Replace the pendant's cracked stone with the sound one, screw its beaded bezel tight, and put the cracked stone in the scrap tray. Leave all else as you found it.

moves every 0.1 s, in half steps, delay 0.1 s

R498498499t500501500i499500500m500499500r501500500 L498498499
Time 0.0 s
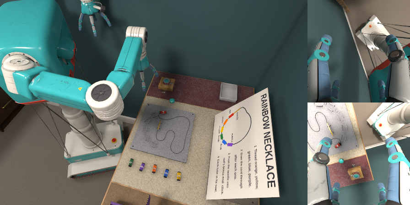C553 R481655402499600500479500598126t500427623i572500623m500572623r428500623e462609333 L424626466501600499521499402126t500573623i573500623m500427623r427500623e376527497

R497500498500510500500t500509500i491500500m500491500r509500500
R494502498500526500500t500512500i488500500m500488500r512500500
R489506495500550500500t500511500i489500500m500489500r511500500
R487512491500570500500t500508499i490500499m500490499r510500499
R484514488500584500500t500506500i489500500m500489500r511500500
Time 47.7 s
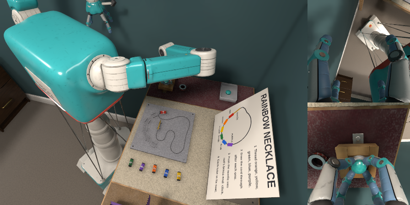C553 R513703443500600500453500588026t500480623i520500623m500520623r480500623e542618384 L430626466501600500577499436126t500573623i573500623m500427623r427500623e373527461

hold
hold
Rt500502499i497500499m500498499r503500499
R500500497500498500500t500499500i499500500m500499500r501500500
Rt500498500i502500500m500501500r498500500
R500498500501498498500t500497500i503500500m500503500r497500500
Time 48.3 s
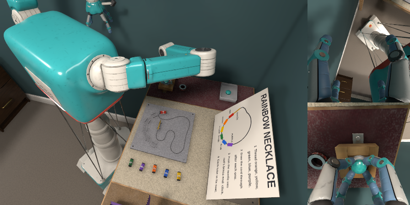C553 R513703443499600500453500588027t500480623i520500623m500521623r480500623e542618384 L430626466501600500577499436126t500573623i573500623m500427623r427500623e373527461

Rt500496500i505500500m500504500r496500500
R498498499500498500500t500494500i507500500m500506500r495500500
hold
Ri503500500r497500500
R500494500t500497500i503500500m500504500r496500500
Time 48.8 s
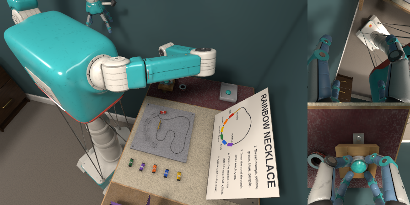C553 R513703443500600500451500587039t500473623i526500623m500526623r475500623e542618384 L430626466501600500577499436126t500573623i573500623m500427623r427500623e373527461

R500482500500494500500t500492500i508500500m500509500r490500500e502482501
R501468498500484500500t500492500i508500500r491500500
R501466498500458500500
R505472496500432500500
R519484494501416498500
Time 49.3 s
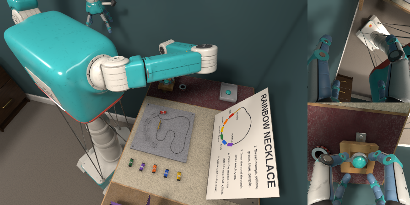C553 R513698443500600500438500579056t500465623i534500623m500535623r465500623e543614384 L430626466501600500577499436126t500573623i573500623m500427623r427500623e373527461

R534498490500412497500
R541506488498410499500
R541506488500410500500e505492484
R541506488500408500500e505488484
R541504488501410498500
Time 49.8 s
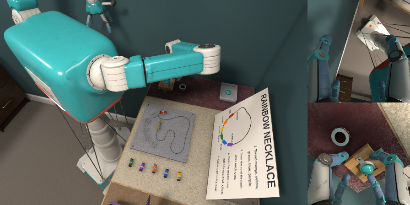C553 R522698440500600500400500509058t500464623i535500623m500536623r464500623e544611380 L430626466501600500577499436126t500573623i573500623m500427623r427500623e373527461

R541504488501408498500
R541506488498410499500
R538506488498416499500
R534504490501424498500
R525502493501442498500
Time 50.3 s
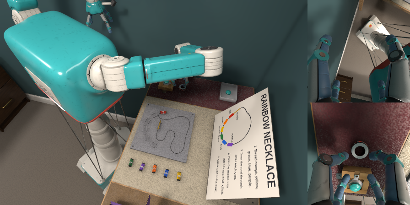C553 R533700437500600499425500433058t500464623i535500623m500536623r464500623e545610376 L430626466501600500577499436126t500573623i573500623m500427623r427500623e373527461

R516500495500462500500
R507498498500482500500
R501496498
hold
hold
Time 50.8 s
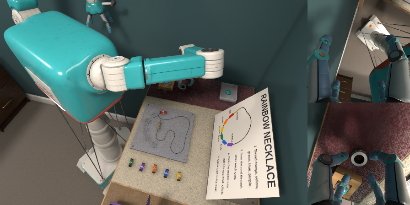C553 R537700437500600500449500414058t500464623i535500623m500536623r464500623e545611374 L430626466501600500577499436126t500573623i573500623m500427623r427500623e373527461

R500510497t500501500m500499500r501500500
R501524498t500505499i493500499m500493498r508500498
R501532498t500502500i498500500m500498500r503500500e497514510
R501532498t500506498i492500498m500491498r509500498
R498526499t500500501i501500501m500501501r498500501
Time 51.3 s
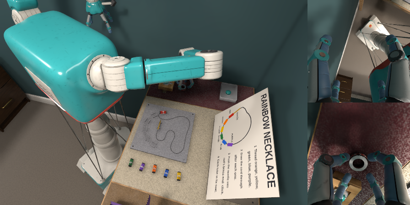C553 R537706436500600500449500414052t500467623i532500623m500532623r468500623e545613375 L430626466501600500577499436126t500573623i573500623m500427623r427500623e373527461

R498518499
R498508499t500498501m500504501r496500501
Rt500499500
R500498500i501500500
hold
Rt500505500i495500500m500496500r505500500
Rt500506500m500495500
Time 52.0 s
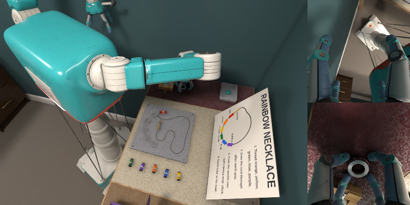C553 R537710436500600500449500414053t500467623i533500623m500533623r467500623e545616376 L430626466501600500577499436126t500573623i573500623m500427623r427500623e373527461

R498498499500498500500i494500500m500495500r505500500
Rt500506500i494500500m500495500r506500500
R498496499500498500500t500506500i494500500m500495500r506500500
R500496500500498500500t500502499i498500499m500498499r502500499
R500496500500498500500t500505497i493500497m500493497r507500497
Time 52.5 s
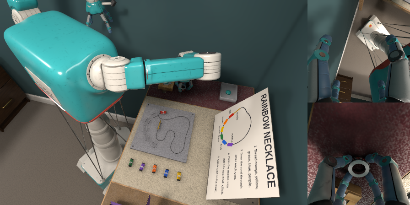C553 R537710436500600500450500413041t500474624i527500624m500528624r472500624e545615376 L430626466501600500577499436126t500573623i573500623m500427623r427500623e373527461

R498482499500494500500t500508496i487500495m500487495r512500495
R498464499500488500500t500510496i485500494m500486495r515500494
R496442499500474500500i486500495r514500495
R487430501500458500500
R457444511500448500500
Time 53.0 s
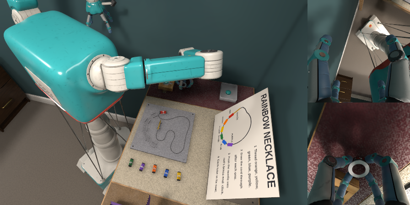C553 R537703436500600500460500408039t500474623i526500623m500527623r473500623e545612375 L430626466501600500577499436126t500573623i573500623m500427623r427500623e373527461

R425468517500444500500
R409486523500444500500e491490543
R412496522498450499500
R429508515498464499500
R450518511500476500500
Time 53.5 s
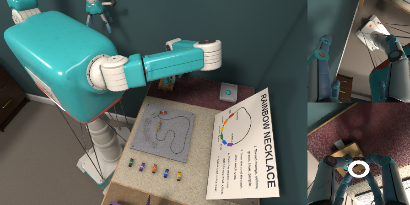C553 R519695441500600500508500400039t500474623i526500623m500527623r473500623e543607382 L430626466501600500577499436126t500573623i573500623m500427623r427500623e373527461

R475522504502486501500
R492522501
R498512499
hold
hold
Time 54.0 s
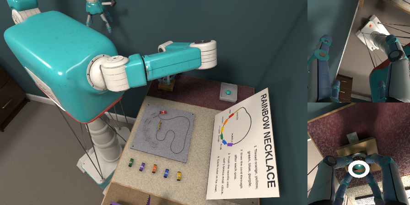C553 R512700442500600500520500402039t500474623i526500623m500527623r473500623e542611386 L430626466501600500577499436126t500573623i573500623m500427623r427500623e373527461

R502500501
R505504504
R503504502
R500504500
R498502499
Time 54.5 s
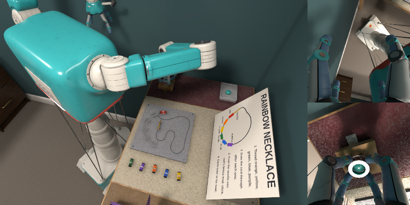C553 R513702443500600500520500402039t500474623i526500623m500527623r473500623e542612387 L430626466501600500577499436126t500573623i573500623m500427623r427500623e373527461

R498502499
R498502499
R498502499
R500500500
hold
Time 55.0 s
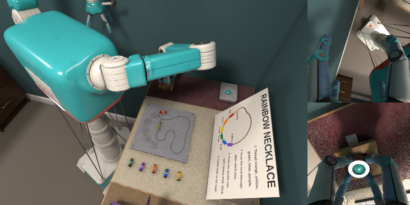C553 R513703443500600500520500402039t500474623i526500623m500527623r473500623e542613387 L430626466501600500577499436126t500573623i573500623m500427623r427500623e373527461

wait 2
R498500499500514500500t500515494i479500490m500479491r521500491
R498500499500530500500t500522490i470500483m500470484r530500484
R498498499500550500500t500522489i469500482m500469483r531500483
R498498499500568500500i469500483m500470484
R498498499500588500500
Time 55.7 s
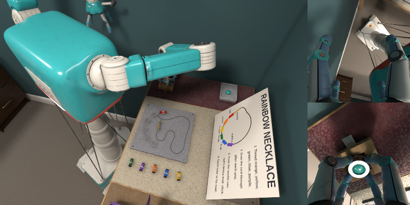C553 R513703443500600500499500400038t500475623i525500622m500526622r474500622e542613387 L430626466501600500577499436126t500573623i573500623m500427623r427500623e373527461

R500498497500604500500m500470484e501510496
R498498499500610500500
R498498499502612501500
R500498500502612501500e501510496
R500498500499612502500
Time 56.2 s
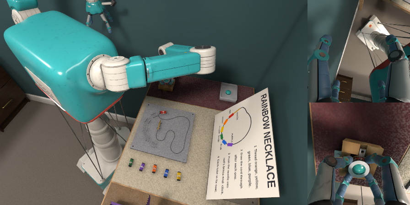C553 R513703443500600500419500442037t500475622i525500622m500526622r474500622e542617385 L430626466501600500577499436126t500573623i573500623m500427623r427500623e373527461

R500498500499612502500
R498498499502612501500
R498498499502612501500e500512493
R498498499500610500500
R500498500500612500500
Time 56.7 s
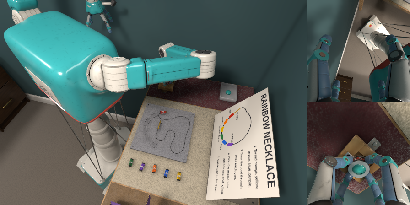C553 R513703443500600500408500540037t500476622i525500622m500526622r474500622e542620383 L430626466501600500577499436126t500573623i573500623m500427623r427500623e373527461

R500498500502612501500
R500498500502612501500e500512493
R500498500502612501500
R500498500502612501500
R500498500500612503500
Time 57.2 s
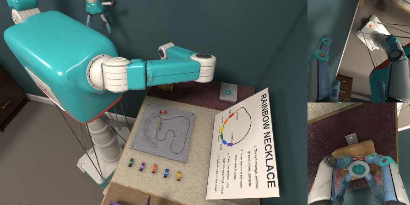C553 R513703443500600500488500599037t500475622i525500622m500526622r474500622e542623382 L430626466501600500577499436126t500573623i573500623m500427623r427500623e373527461

R500498500499612502500e498514496
R500498500500610500500
R500498500500610500500
R500498500502612501500
R500498500502612501500e498514496
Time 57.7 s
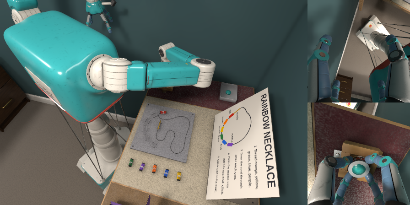C553 R513703443500600500579501561037t500475622i525500622m500526622r474500622e542628380 L430626466501600500577499436126t500573623i573500623m500427623r427500623e373527461

R500498500500612500500
R500498500500612500500
R500498500500604500500
R501498498501566498500
hold
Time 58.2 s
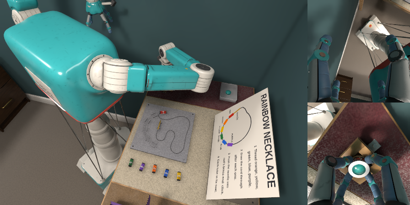C553 R513703443500600500593500464037t500475622i525500622m500526622r474500622e541633378 L430626466501600500577499436126t500573623i573500623m500427623r427500623e373527461

R498498499
hold
Rt500516493i476501489m500476489r524501489
Rt500506498i491500497m500491497r509500497
R498498499500498500500t500499500i501500500m500501500r499500500
Rt500498500i502500500m500502500r498500500
R498498499500494500500t500497500i503500500m500503500r497500500
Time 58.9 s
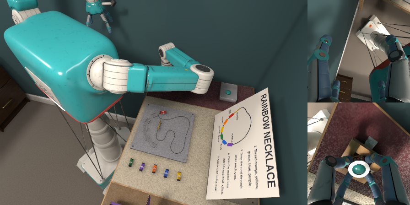C553 R513703443500600500590500455040t500474623i527500623m500528623r473500623e541634378 L430626466501600500577499436126t500573623i573500623m500427623r427500623e373527461

R498498499500474500500t500496500i503500500m500503500r496500500
R500498500500450500500t500495500i505500500m500505500r495500500
R500498500500424500500m500503500e504482505
R500498497500404500500t500497500
R498496499500394500500
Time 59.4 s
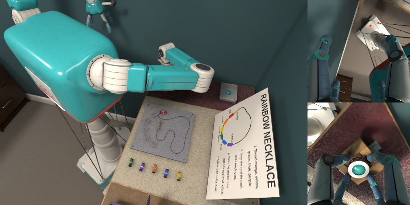C553 R513703443500600500599500489051t500468623i532500623m500533623r468500623e541632379 L430626466501600500577499436126t500573623i573500623m500427623r427500623e373527461

R498498499498392499500
R500498500500394500500
R498496499500394500500e503478510
R500496497501396498500
R500496500501394498500
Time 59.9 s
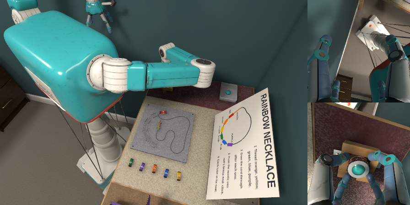C553 R513703443500600500564500577053t500467623i533500623m500533623r467500623e542627380 L430626466501600500577499436126t500573623i573500623m500427623r427500623e373527461

R498498499498394499500
R498498499498394499500
R497498500500392500500
R500496500500394500500e500482510
R500496500501394498500
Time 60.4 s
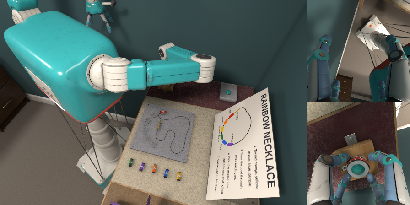C553 R513703443500600500471500596053t500467623i533500623m500533623r467500623e542623382 L430626466501600500577499436126t500573623i573500623m500427623r427500623e373527461

R498498499500394497500
R498498499498394499500
R498496499500394500500
R498496499500396500500e500484507
R500498497500394497500
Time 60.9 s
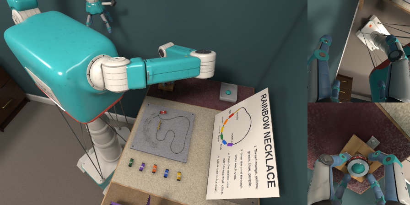C553 R513703443500600500404500528053t500467623i533500623m500533623r467500623e542619384 L430626466501600500577499436126t500573623i573500623m500427623r427500623e373527461

R500498500501392498500
R498498499500394500500
R498496499500396500500
R498496499498394499500e499484509
R498498499500392497500
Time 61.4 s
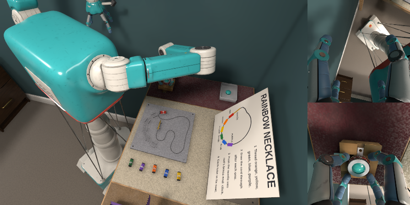C553 R513703443500600500423500436053t500467623i533500623m500533623r467500623e542616385 L430626466501600500577499436126t500573623i573500623m500427623r427500623e373527461

R498498499501394498500
R498498499500394500500
R501498498500400500500
R500498500500438500500
R500496500500478500500
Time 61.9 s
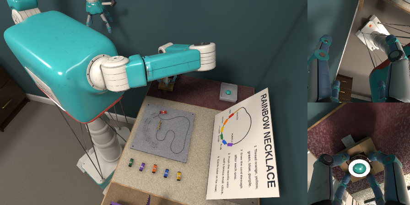C553 R513703443500600500510500400053t500467623i533500623m500533623r467500623e542613387 L430626466501600500577499436126t500573623i573500623m500427623r427500623e373527461

R498496499500496500500
hold
Rt500504500i496500500m500497500r503500500
R500498500500502500500i495500500m500496500r504500500
Rt500504500r504500500
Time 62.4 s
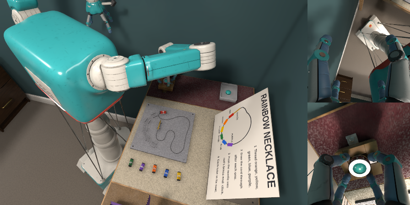C553 R513703443500600500520500402050t500469623i532500623m500532623r468500623e542613387 L430626466501600500577499436126t500573623i573500623m500427623r427500623e373527461

R498498499500502500500t500504500i495500500m500496500r504500500
R498498499500504500500t500504500i495500500m500496500r504500500
Rt500504500i495500500r504500500
R498496499500506500500t500499500i501500500m500501500r504500500
R498498499500526500500t500505498i492500497m500493498r507500498e499494504
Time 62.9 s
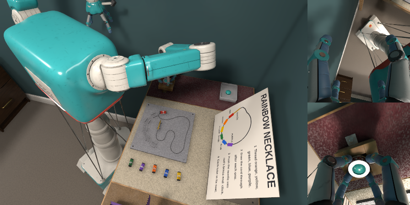C553 R513703443500600500517500401042t500473623i528500624m500528623r472500623e542613387 L430626466501600500577499436126t500573623i573500623m500427623r427500623e373527461

R498498499500550500500t500514494i479500491m500480492r518500492
R498498499500576500500t500522490i469500484m500470485r528500485
R498498499500596500500t500522490i468500483m500469484r530500484
R498498499500604500500m500470484r529500485
R498496499502606501500i469500483
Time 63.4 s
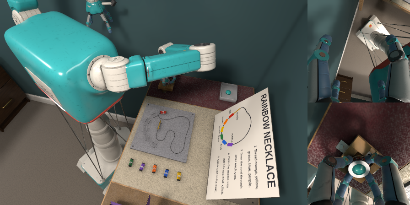C553 R513703443500600500455500411038t500475622i526500623m500526622r475500622e542614387 L430626466501600500577499436126t500573623i573500623m500427623r427500623e372528461

R498496499502608501500
R498496499500608500500
R498496499499606502500e500508497
R498498499502606501500 L498498499
R498498499502606501500
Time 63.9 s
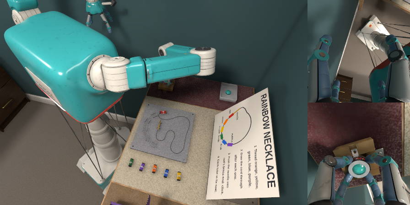C553 R513703443500600500401500488038t500475622i526500623m500526622r475500622e542617385 L430626466501600500577499436126t500573623i573500623m500427623r427500623e373528461

R498498499499606502500
R498498499499606502500
R498498499500606500500e500508497
R498496499502606501500
R498496499502606501500
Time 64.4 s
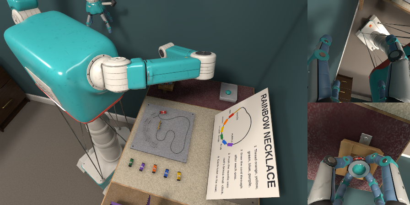C553 R513703443500600500435500576038t500475622i526500623m500526622r475500622e542621383 L430626466501600500577499436126t500573623i573500623m500427623r427500623e373527461

R498498499500606500500
R500498500500606500500
R500498500502606501500e499512494
R500496500502606501500
R500498500500606500500
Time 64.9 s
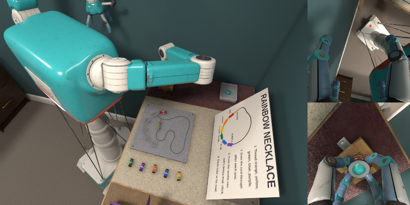C553 R513703443500600500528500596038t500475622i526500623m500526622r475500622e542625381 L430626466501600500577499436126t500573623i573500623m500427623r427500623e373527461

R500498500500606500500
R500496500502606501500
R500498500502608501500e499512494
R500498500502606501500
R500496500500606500500
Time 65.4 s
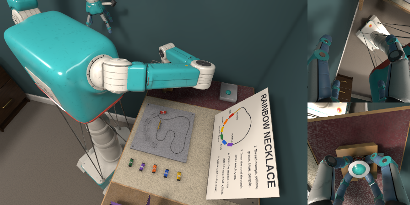C553 R513703443500600500596500530038t500475622i526500623m500526622r475500622e541629380 L430626466501600500577499436126t500573623i573500623m500427623r427500623e373527461

R500496500500606500500m501471485
R500498500500600500500m501471485
R500498500502564501500m501471485
Rm501471484
Rm501471484
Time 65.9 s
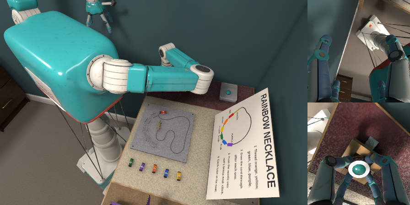C553 R513703443499600500589501455038t500475622i526500623m500526622r475500622e541634378 L430626466501600500577499436126t500573623i573500623m500427623r427500623e373528461

Rm501471484
Rt500516493i476500489m501477490r522500490
Rt500506498i491500497m500492497r508500497
R500498500500498500500t500499500i501500500m500501500r499500500
Rt500498500i502500500m500502500r498500500
R498498499500494500500t500497500i503500500m500503500r498500500
R498498499501474498500t500496500i504500500m500503500r497500500e502488504
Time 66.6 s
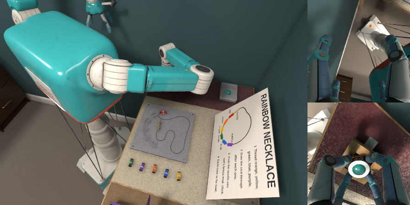C553 R513703443499600500590501456043t500473623i528500623m500529623r472500622e541634378 L430626466501600500577499436126t500573623i573500623m500427623r427500623e373528461

R498498499500448497500t500495500i504500500m500504500r495500500
R500496500498422499500r496500500
R498498499500404500500i502500500
R500496497500396500500
R500496497498394499500i501500500
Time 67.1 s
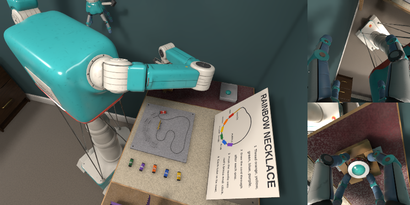C553 R513704443500600500598500518052t500467623i532500623m500533623r467500623e541630379 L430626466501600500577499436126t500573623i573500623m500427623r427500623e373527461

R498496499498392499500e503480510
R497498500500392500500
R500498500500394500500
R500498497500394500500
R498496499501394498500e501480508
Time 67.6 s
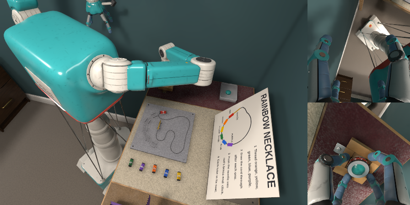C553 R513703443500600500539500592052t500467623i533500623m500533623r467500623e542626381 L430626466501600500577499436126t500573623i573500623m500427623r427500623e373527461

R497496500500400497500
R500496500498438499500
R500498500500478500500
hold
R498498499500500500500
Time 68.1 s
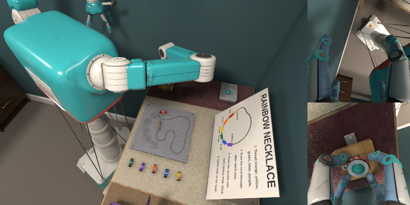C553 R513703443500600500482500598052t500467623i533500623m500533623r467500623e542623382 L430626466501600500577499436126t500573623i573500623m500427623r427500623e373527461

hold
Rt500503500i496500500m500497500r503500500
R500498497500502500500t500504500i495500500m500496500
Ri495500500r504500500
R498498499500502500500t500504501i495500500m500496501r504500501
R500498500500502500500t500504501i495500500m500496501
R500496500500504500500t500504500i495500500m500496500r504500500
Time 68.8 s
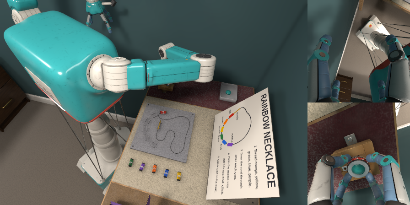C553 R513703443500600500483500599045t500471623i528500623m500529623r470500623e542623382 L430626466501600500577499436126t500573623i573500623m500427623r427500623e373527461

R498496499500508500500t500500499i500500499r499500500
R498498499500526500500t500513495i482500493m500482493r518500493
R500498500500548500500t500525487i467500481m500467481r534500481
R500498500500570500500t500532481i459500470m500458470r543500470
R500498500502582501500i460500471
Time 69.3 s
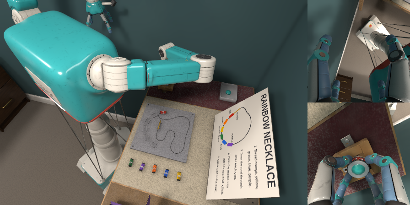C553 R513703443500600500503500600038t500474623i525500623m500526623r473500623e542624382 L430626466501600500577499436126t500573623i573500623m500427623r427500623e373527461

R500496500502586501500t500527485i463500476m500463476r538500476e500510493
R500496500500588500500t500530482i461500472m500460472r541500472
R498496499500588500500
R498498499500588500500
R498498499502588501500e498510496
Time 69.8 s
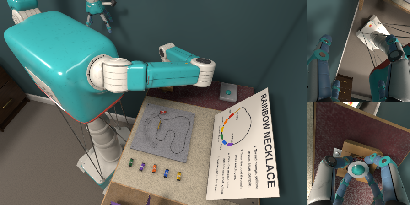C553 R513703443500600500573500568037t500475622i524500622m500525622r474500622e542628380 L430626466501600500577499436126t500573623i573500623m500427623r427500623e373527461

R498498499500586500500
R500498497500580500500
R500498497500570500500
R500498497500560500500
R500498497500552500500
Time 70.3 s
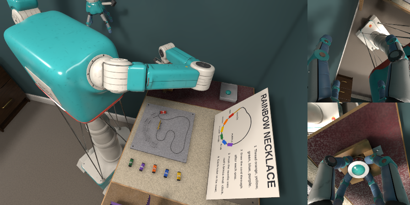C553 R513703443500600500600500500037t500475622i524500622m500525622r474500622e541631379 L430626466501600500577499436126t500573623i573500623m500427623r427500623e373527461

R500498497500544500500
R500498497500538500500
R500498497500534500500
R500498497500528500500
R500498497500518500500e502496501
